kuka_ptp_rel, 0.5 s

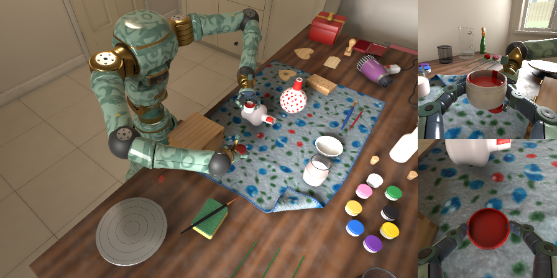R joints 86 36 -89 72 139 -61 8, 488 -36 795, -11 83 -55, 99 13 0, 34, tips 0 -22 96, 0 23 96. L joints 106 59 -119 121 -77 -24 -112, 453 55 895, 59 -81 0, -81 -59 -1, 28, tips 0 19 96, 0 -20 96. Torso joints 227. Camera 751 -527 1463, -41 52 -75, 79 62 0

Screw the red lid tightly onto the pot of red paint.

R: PTP_REL {A1 1.68, A2 0.24, A3 -1.69, A4 0.50, A5 1.52, A6 0.37, A7 -0.01}
R: GRIP(19.9)
L: GRIP(13.5)
